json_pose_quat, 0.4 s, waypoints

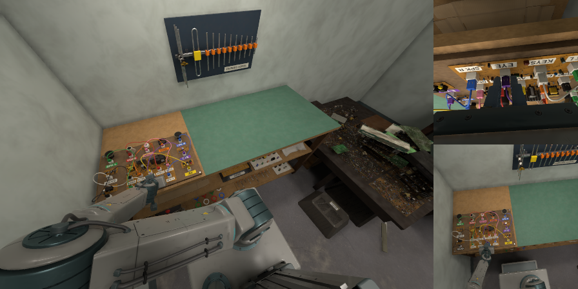R 406 292 50, 62 -1 -78, 2 100 0, 15. Base. Camera -6 123 744, 58 -23 -78, -37 -93 0
{"arm": {"position": [0.406, 0.292, 0.050], "rotation": [0.329, 0.010, 0.944, -0.004], "gripper": 0.015}, "base": [0.000, 0.000, 0.000]}

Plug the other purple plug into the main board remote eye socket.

{"arm": {"position": [0.406, 0.292, 0.052], "rotation": [0.331, 0.008, 0.944, -0.005], "gripper": 0.028}, "base": [-0.001, 0.000, 0.000]}
